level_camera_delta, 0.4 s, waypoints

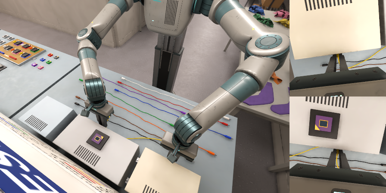R -216 645 315, -8 99 -13, -89 -1 46, 12. L 123 641 142, -7 99 -14, -89 0 45, 11. Base. Camera 729, 1 78 62, 100 -1 0

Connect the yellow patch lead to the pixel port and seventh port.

R500502500498500501515 L500503500497500502515 B502500499
